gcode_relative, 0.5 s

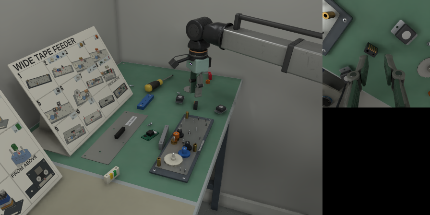R 805 -289 67, 0 1 -100, 70 -72 0, 27. Base. Camera 578 673 561, 30 -81 -50, -94 -35 0

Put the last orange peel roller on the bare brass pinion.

G91 G1 X2.0 Y-111.7 Z-0.2 A0.4 B-0.2 C-11.8 S29.6
